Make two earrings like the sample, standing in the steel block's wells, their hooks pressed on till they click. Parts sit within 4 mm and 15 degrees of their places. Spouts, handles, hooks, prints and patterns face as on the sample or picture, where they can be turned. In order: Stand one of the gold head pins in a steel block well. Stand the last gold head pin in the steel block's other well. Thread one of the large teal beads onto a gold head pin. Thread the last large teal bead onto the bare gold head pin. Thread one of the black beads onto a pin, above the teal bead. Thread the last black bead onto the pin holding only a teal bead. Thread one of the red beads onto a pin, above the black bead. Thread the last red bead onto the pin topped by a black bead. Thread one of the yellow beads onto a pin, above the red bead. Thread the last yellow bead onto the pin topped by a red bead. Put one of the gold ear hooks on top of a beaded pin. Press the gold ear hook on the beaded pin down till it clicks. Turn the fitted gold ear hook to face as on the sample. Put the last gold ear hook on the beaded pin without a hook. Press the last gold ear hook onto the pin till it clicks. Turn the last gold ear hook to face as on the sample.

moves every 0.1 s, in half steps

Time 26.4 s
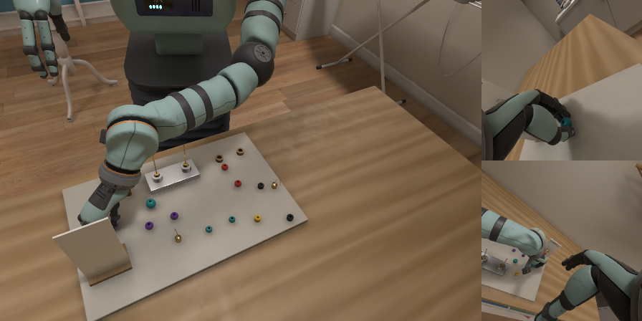C549 R433564353500600500514500401081t513490603i518589604m503590605e356530389 L447630313500600500553500585014t512474604i520449605m505447605e511584386

L506464510
L517448528
L529436550
L538434563t501495499m500502499
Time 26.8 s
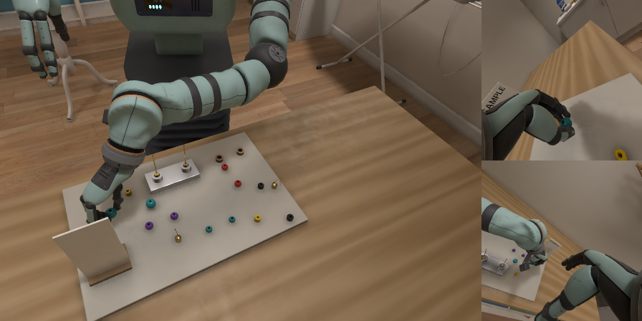C549 R433565353500600500514500401081t513490603i518589604m503590605e356530389 L450620319500600500553500585014t512474604i520449605m505447605e520584386

L544436570
L545442573
L542446574
L538454567
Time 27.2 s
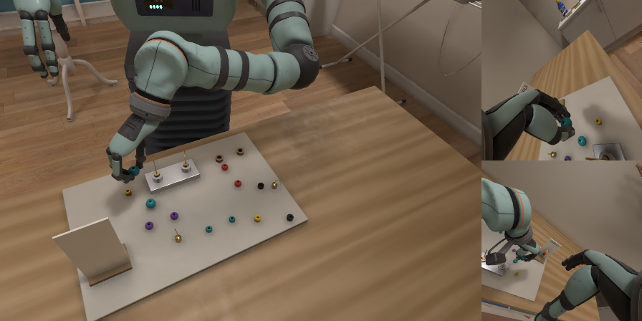C549 R433564353500600500514500401081t513490603i518589604m503590605e356530389 L460607334500600499553501585013t513474604i520449605m505447605e536583387

L535464557
L523480540
L513494524
L506500512
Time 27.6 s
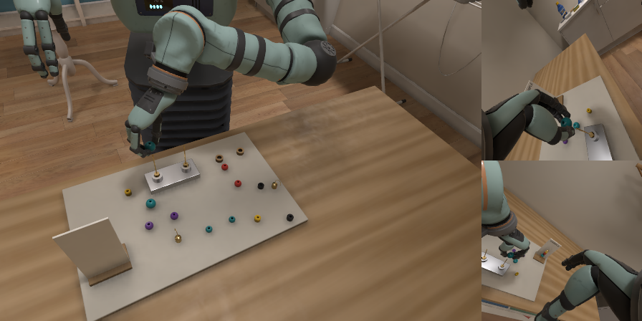C549 R433564353500600500514500401081t513490603i518589604m503590605e356530389 L465603343500600500553500585013t513474604i520449605m505447605e543582389

hold
hold
hold
hold
L501506503
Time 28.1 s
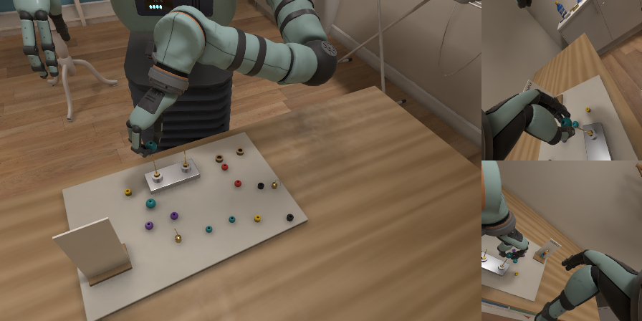C549 R433564353500600500514500401081t513490603i518589604m503590605e356530389 L465603343500600500553500585013t513474604i520449605m505447605e543582389

L500514504
L500516504
L500518504
L501528503
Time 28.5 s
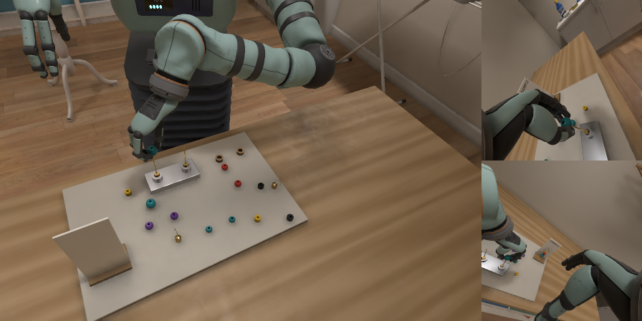C549 R433565353500600500514500401081t513490603i518589604m503590605e356530389 L465607344500600500553500585013t513474604i520449605m505447605e543584390

L501540503
L501548503
L501550503
L501536503
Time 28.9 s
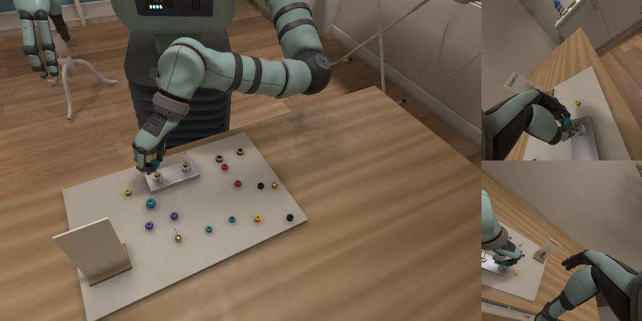C549 R433565353500600500514500401081t513490603i518589604m503590605e356530389 L465618344500600500553500585013t513474604i520449605m505447605e543591392

L501520503
L501508503
hold
hold
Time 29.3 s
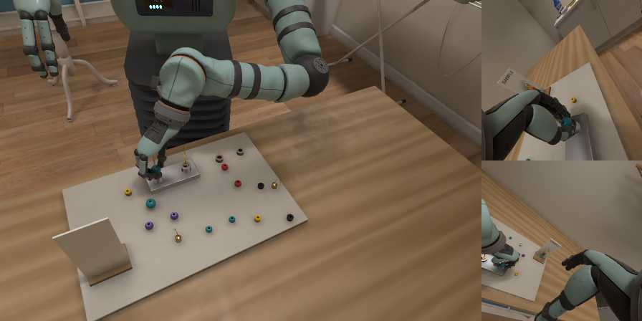C549 R433564353500600500514500401081t513490603i518589604m503590605e356530389 L465621344500600500553500585013t513474604i520449605m505447605e543593393

hold
Lt501498500i500501500m500501500
L502498501t499500500i500501500m500501500
Lt500501500i500499500m500499500
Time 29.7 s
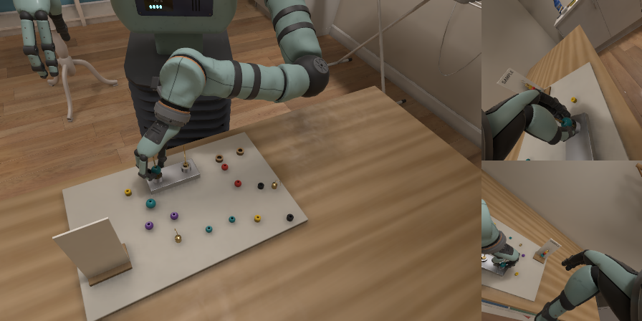C549 R433564353500600500514500401081t513490603i518589604m503590605e356530389 L465621343500600500553500585015t513475605i521449606m505447605e543593393

L501498503t500502500i500498500m500498500
Lt500502500i500497500m500497500
Lt500503500i500497500m500496500
Lt500504500i500494500m500496500
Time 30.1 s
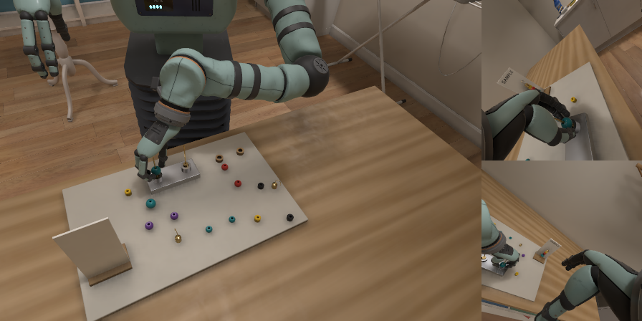C549 R433564353500600500514500401081t513490603i518589604m503590605e356530389 L465621343500600500553500585020t512478605i521446605m505443605e543593393

hold
hold
L501494503
L501486503t500503500i499497500m500497500
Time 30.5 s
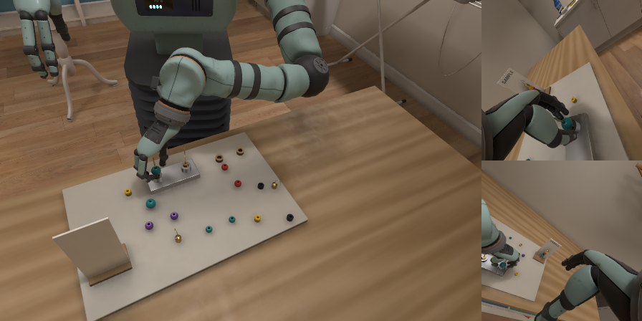C549 R433565353500600500514500401081t513490603i518589604m503590605e356530389 L465621344500600500553500585026t512480605i521441606m505441605e543593393

L504478500
L517480488
L527488475i500499500
L525500463
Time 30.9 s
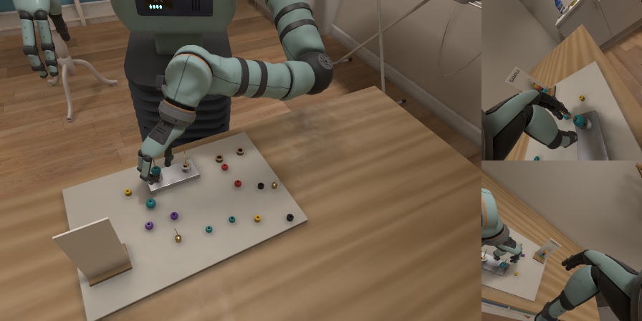C549 R433564353500600500514500401081t513490603i518589604m503590605e356530389 L468618339500600500553500585031t512482605i520439606m505438605e545591393

L513510455
L491514454
L475512459
L475506474
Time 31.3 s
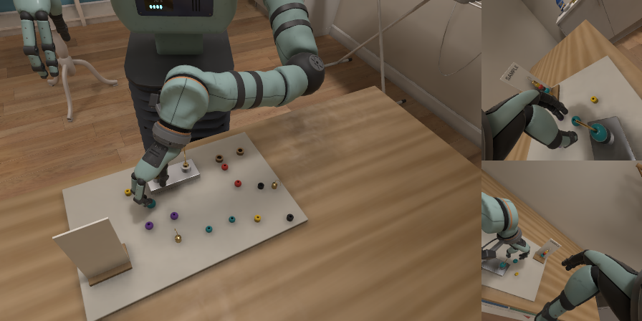C549 R433565353500600500514500401081t513490603i518589604m503590605e356530389 L466622329500600501553499585032t512483605i520438606m505438605e539590391

L484502488
L493500497
hold
hold
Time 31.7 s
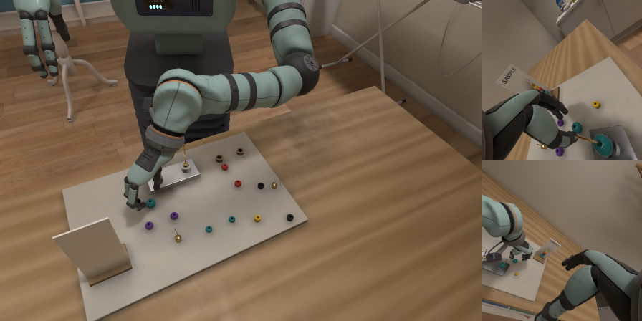C549 R433564353500600500514500401081t513490603i518589604m503590605e356530389 L464622328500600500553500585032t512483605i520438606m505438605e536590390

hold
hold
L501510503t500497500i500502500m500501500
L501524503t501494499i500503499m500503499
L501526503t500498500i500501500m500501500
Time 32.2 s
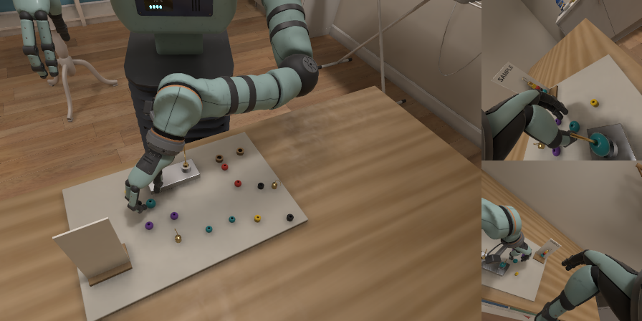C549 R433565353500600500514500401081t513490603i518589604m503590605e356530389 L464625328500600500553500585028t513481605i520440605m505439605e536591391

L502522501t500495499i500503499m500502499
L504516502t500499500i500501500m500501500
L501508503t500496500i500504500m500504500
L501502503
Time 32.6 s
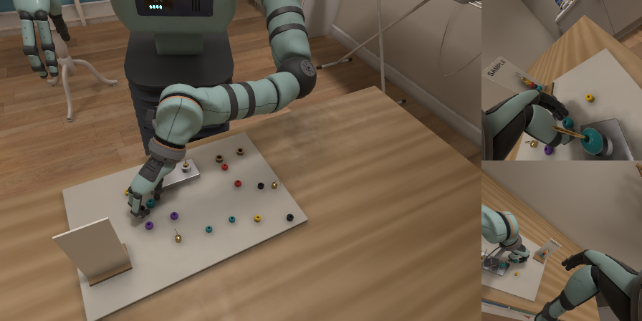C549 R433565353500600500514500401081t513490603i518589604m503590605e356530389 L464629328500600500553500585023t513477604i520442605m505441605e536593391

Lt500497500i500504500m500504500
Lt500497500i500504500m500504500
Lt500497500i500504500m500504500
Lt500497500i500504500m500504500
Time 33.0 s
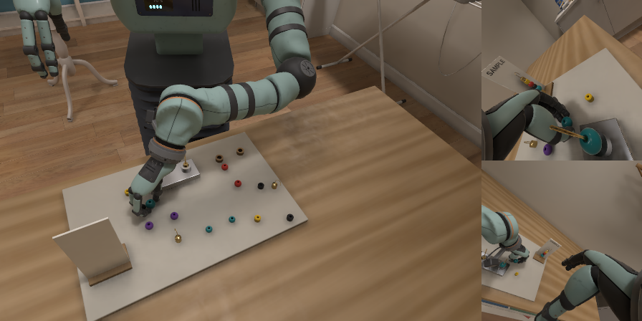C549 R433564353500600500514500401081t513490603i518589604m503590605e356530389 L464630328500600500553500585016t513474604i520446605m505446605e536594392

Lt500501500i500499500m500504500
Lt500499500i500501500m500501500
Lt500495498i500502499m500501499
L501494503m500500499
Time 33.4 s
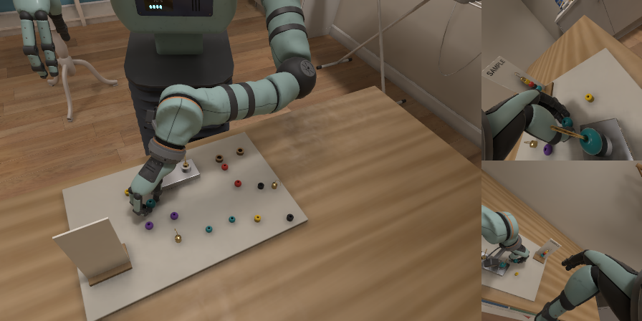C549 R433565353500600500514500401081t513490603i518589604m503590605e356530389 L464630328500600500553500585015t513475605i520447605m505448605e536594391

L501482503t500495499
L503466504m500502500
L507444512i499503500
L514424522
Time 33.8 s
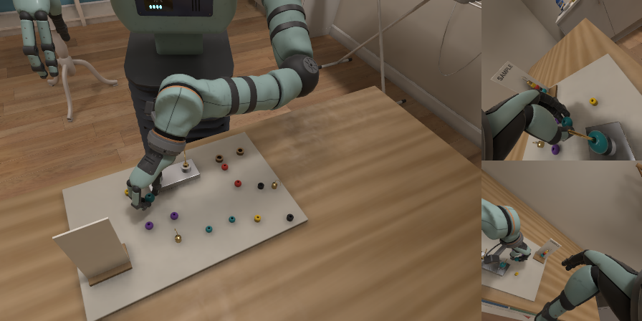C549 R433565353500600500514500401081t513490603i518589604m503590605e356530389 L465623329500600500553500585014t513474604i520447605m505447605e537591390

L523420535
L534428550
L541440562t501495499m500502499
L545450568
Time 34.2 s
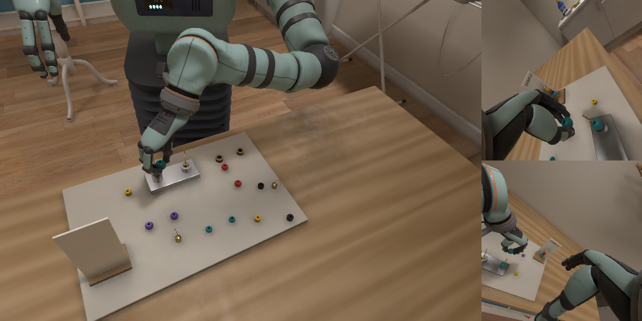C549 R433565353500600500514500401081t513490603i518589604m503590605e356530389 L471608339500600499553501585014t512474604i520447606m505448605e547584391

L541464562
L535476552
L523490535
L513500520
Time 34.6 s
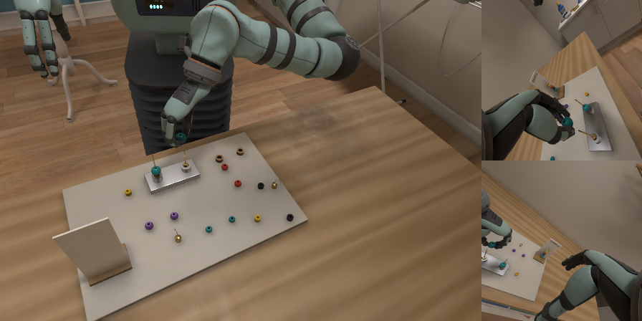C549 R433564353500600500514500401081t513490603i518589604m503590605e356530389 L478602350500600499553501585014t513474605i520447606m505448605e557582395

L505502509
hold
hold
hold
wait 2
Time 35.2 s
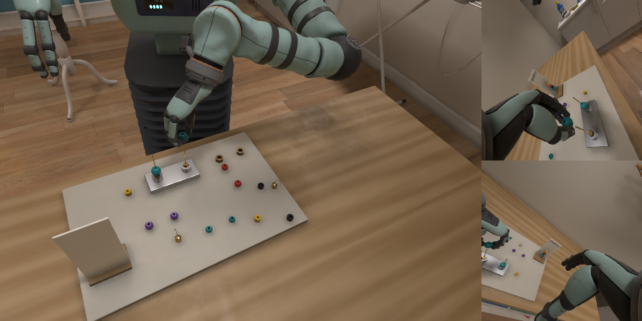C549 R433564353500600500514500401081t513490603i518589604m503590605e356530389 L479603350500600500553500585014t513474605i520447606m505448605e558582395

hold
L499498502
hold
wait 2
L501506503
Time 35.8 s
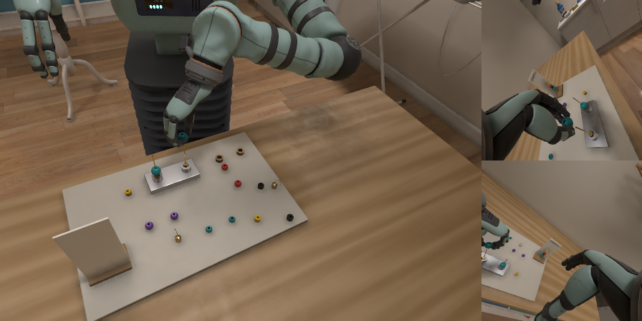C549 R433564353500600500514500401081t513490603i518589604m503590605e356530389 L479603350500600500553500585014t513474605i520447606m505448605e557582395

L500516504
L500518504
L500518504
L501528503
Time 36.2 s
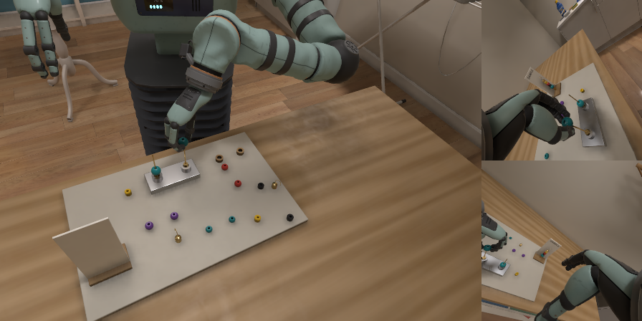C549 R433564353500600500514500401081t513490603i518589604m503590605e356530389 L479608351500600500553500585014t513474605i520447606m505448605e558585396

L501540503
L501548503
L501548503
L501536503
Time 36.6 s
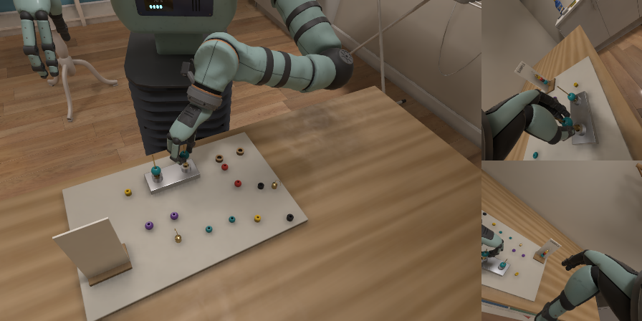C549 R433564353500600500514500401081t513490603i518589604m503590605e356530389 L479618351500600500553500585014t513474605i520447606m505448605e557592399

L501522503
hold
L501500503
hold
hold
